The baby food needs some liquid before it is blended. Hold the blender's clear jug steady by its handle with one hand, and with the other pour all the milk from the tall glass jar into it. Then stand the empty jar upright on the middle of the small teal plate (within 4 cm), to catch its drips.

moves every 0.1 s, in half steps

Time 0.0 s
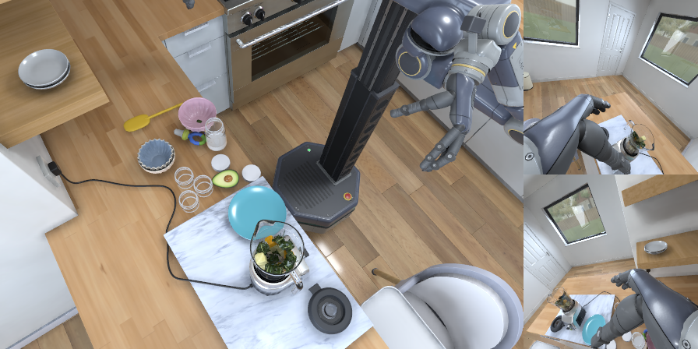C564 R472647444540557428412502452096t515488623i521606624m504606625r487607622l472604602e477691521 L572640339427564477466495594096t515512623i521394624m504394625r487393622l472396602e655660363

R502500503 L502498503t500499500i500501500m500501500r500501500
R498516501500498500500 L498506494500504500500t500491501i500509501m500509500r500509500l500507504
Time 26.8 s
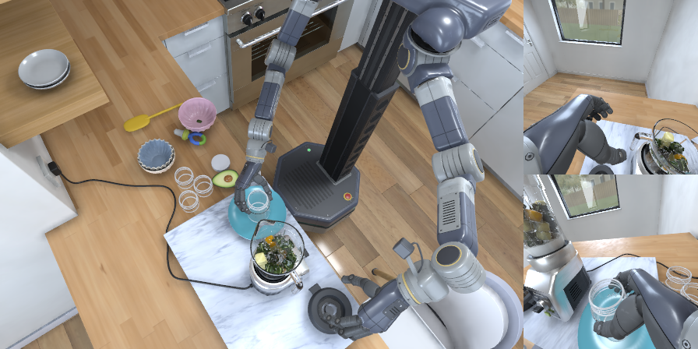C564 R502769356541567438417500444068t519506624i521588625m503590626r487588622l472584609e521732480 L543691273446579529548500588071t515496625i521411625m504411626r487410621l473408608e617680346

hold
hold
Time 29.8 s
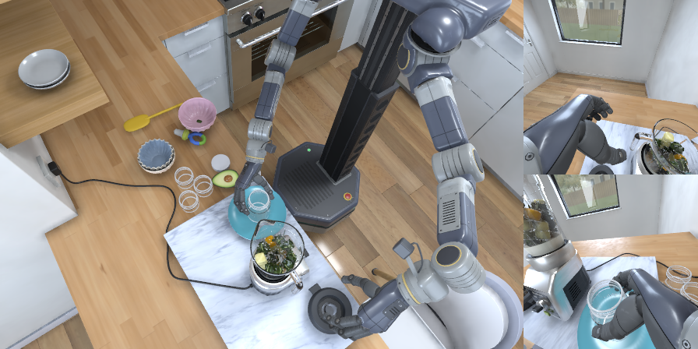C564 R502770356542567438417501444080t518499625i521594625m503595626r487594622l472590609e521732480 L543691273446579529548500588071t515496625i521411625m504411626r487410621l473408608e617680346

Rt497493500m500504500l500509496
Rt498498500l500506497
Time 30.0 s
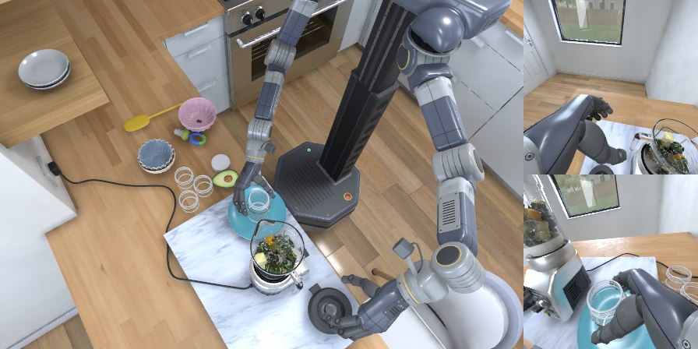C564 R502770356542567438417500444092t516492624i521600625m503599626r487600622l473596606e521732480 L542691273446579529548500588071t515496625i521411625m504411626r487410621l473408608e617680346

Rt499502500m501500500
R497490509t499496499i500506499m501507500r500507500l499509496
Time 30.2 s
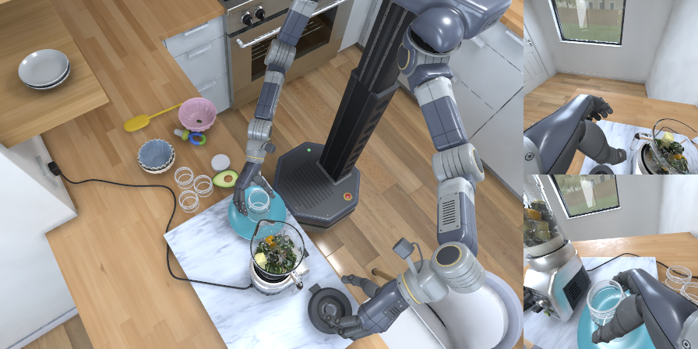C564 R502770356542567438417500444091t516493624i521600625m504599626r487600622l473596607e521732480 L542691273446579529548500588071t515496625i521411625m504411626r487410621l473408608e617680346

R488474525
R478458539t500495499l499506497
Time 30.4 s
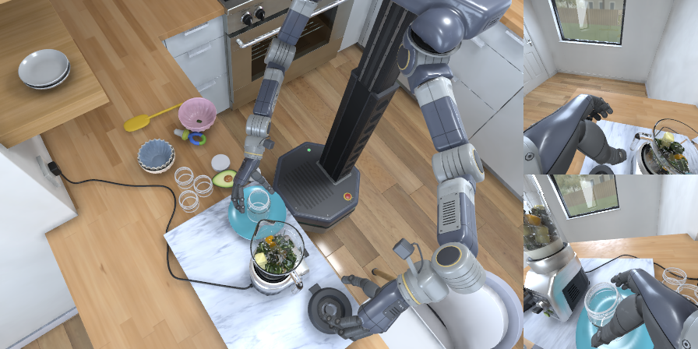C564 R501767358541567438417500445096t515489623i521605624m504605626r487605622l472601604e521733482 L543691273446579529548500588071t515496625i521411625m504411626r487410621l473408608e617680346

R470446549l499503498e489506534
R469436550
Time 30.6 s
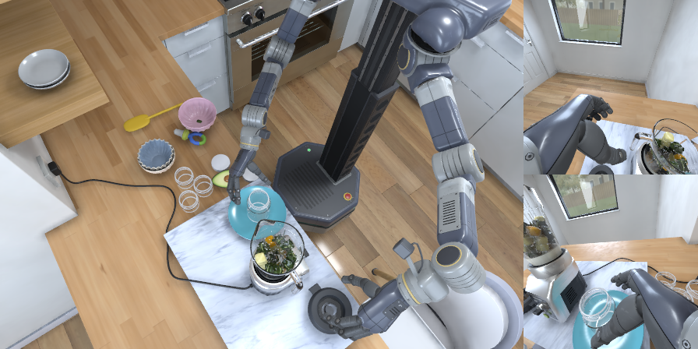C564 R497760365541567438417500445096t515488623i521606624m504606626r487607622l472602603e520734486 L543691273446579529548500588071t515496625i521411625m504411626r487410621l473408608e617680346

R471426546l500502499
R475422538
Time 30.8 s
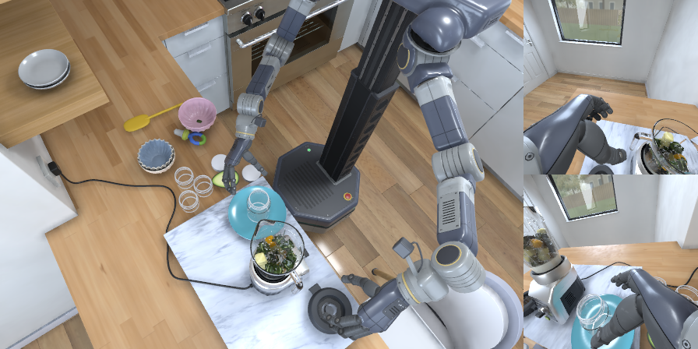C564 R494752369541567438417500445096t515488623i521606624m504606626r487607622l472603603e519734489 L542691273446579529548500588071t515496625i521411625m504411626r487410621l473408608e617680346

R482420531
R487426523
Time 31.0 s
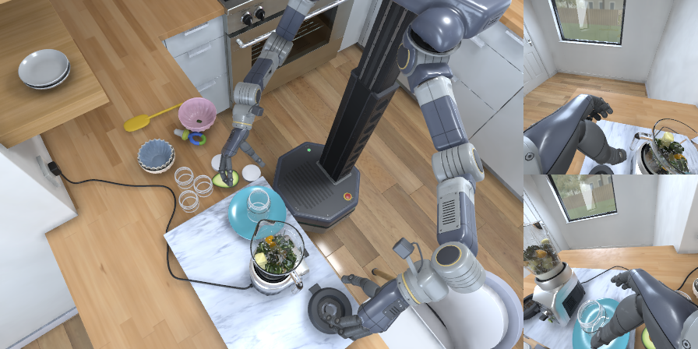C564 R492743372541567438417500445096t515488623i521606624m504606626r487607622l472604602e518734490 L543691273446579529548500588071t515496625i521411625m504411626r487410621l473408608e617680346

R489440520
R493462514
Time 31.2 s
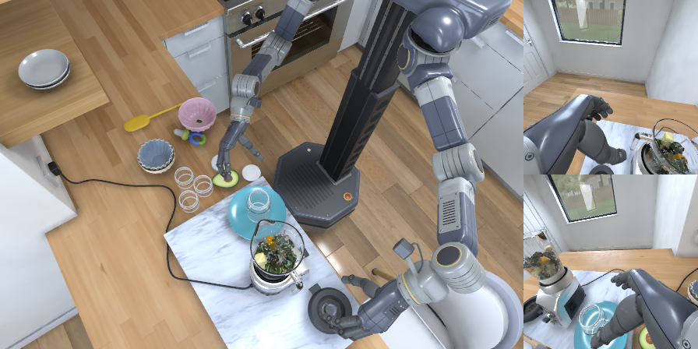C564 R491737373541567438417500445096t515488623i521606624m504606626r487607622l472604602e517733489 L543691273446579529548500588071t515496625i521411625m504411626r487410621l473408608e617680346

R498484508
R501496504
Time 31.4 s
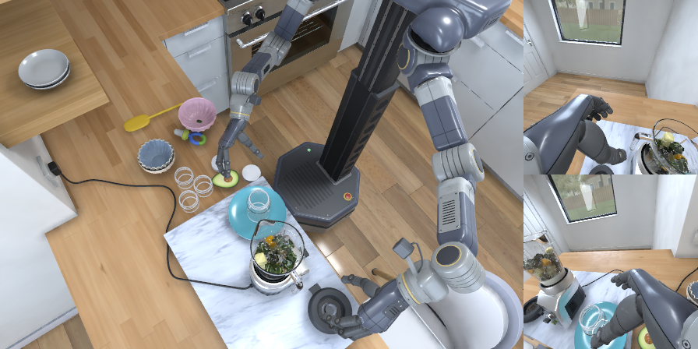C564 R491737374542567438417501445096t515488623i521606624m504606626r487607622l472604602e516733489 L542691273446579529548500588071t515496625i521411625m504411626r487410621l473408608e617680346

R499498503
hold
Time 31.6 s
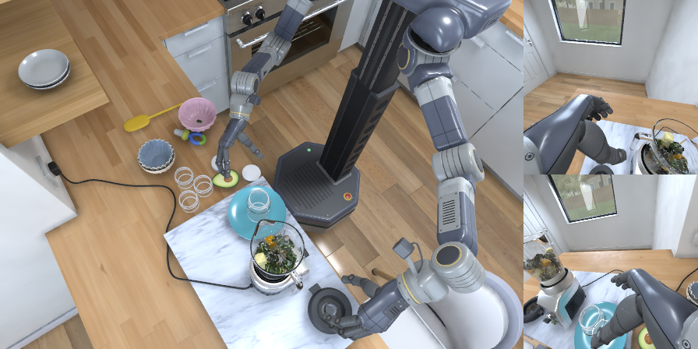C564 R490736374542567438417501444096t515488623i521606624m504606626r487607622l472604602e516733489 L542691273446579529548500588071t515496625i521411625m504411626r487410621l473408608e617680346

hold
hold
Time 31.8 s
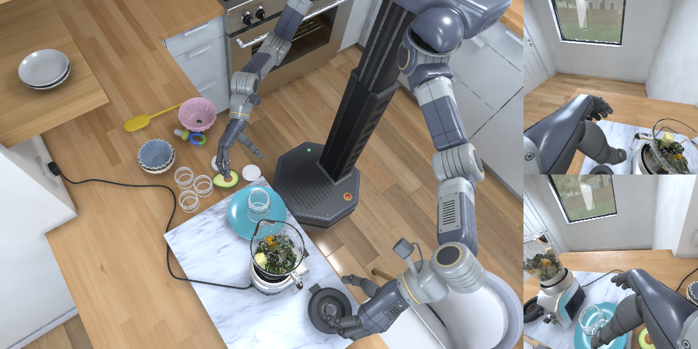C564 R490736374542567438417501444096t515488623i521606624m504606626r487607622l472604602e516733489 L543691273446579529548500588071t515496625i521411625m504411626r487410621l473408608e617680346

hold
hold
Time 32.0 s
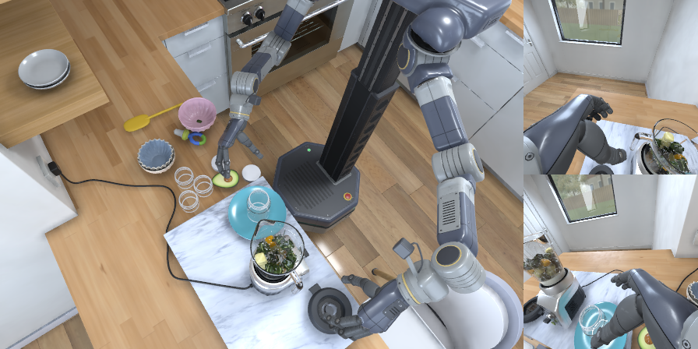C564 R490736374542567438417501444096t515488623i521606624m504606626r487607622l472604602e516733489 L543691273446579529548500588071t515496625i521411625m504411626r487410621l473408608e617680346

hold
hold
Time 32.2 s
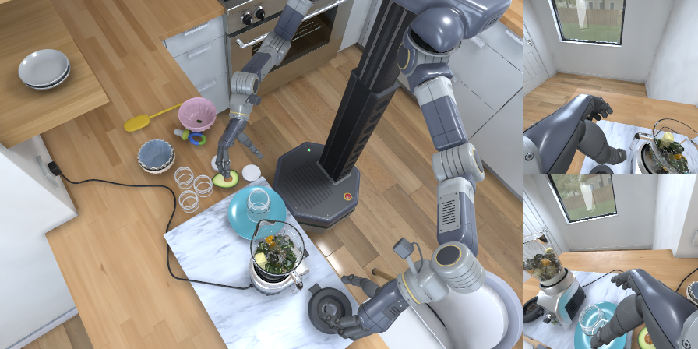C564 R490736374542567438417501444096t515488623i521606624m504606626r487607622l472604602e516733489 L543691273446579529548500588071t515496625i521411625m504411626r487410621l473408608e617680346

hold
hold
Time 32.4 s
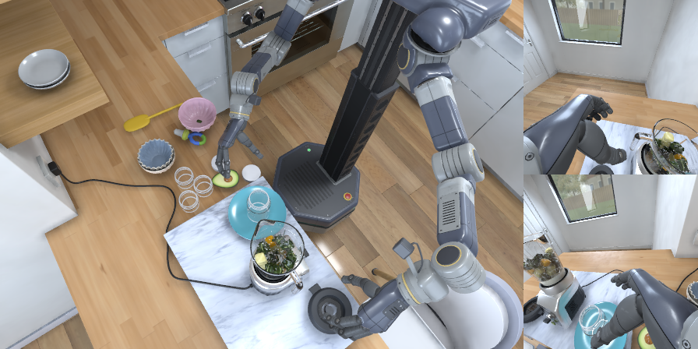C564 R490737374542567438417501444096t515488623i521606624m504606626r487607622l472604602e516733489 L543691273446579529548500588071t515496625i521411625m504411626r487410621l473408608e617680346

hold
hold
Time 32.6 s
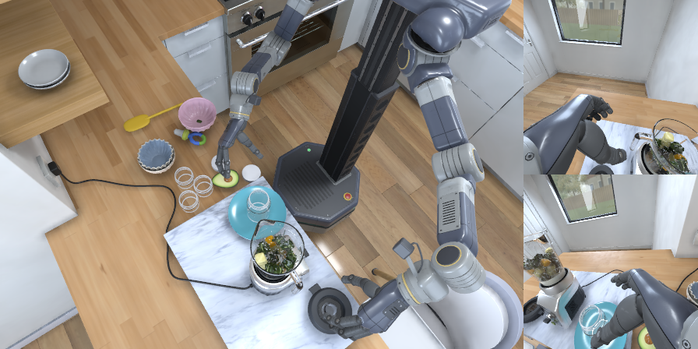C564 R490737374542567438417501444096t515488623i521606624m504606626r487607622l472604602e516733489 L543691273446579529548500588071t515496625i521411625m504411626r487410621l473408608e617680346

hold
hold
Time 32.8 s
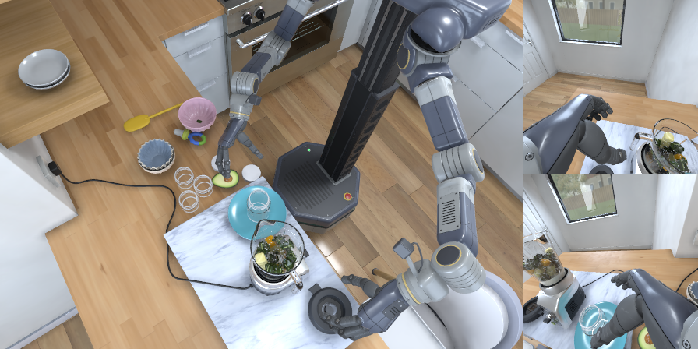C564 R490737374542567438417501444096t515488623i521606624m504606626r487607622l472604602e516733489 L543691273446579529548500588071t515496625i521411625m504411626r487410621l473408608e617680346

done
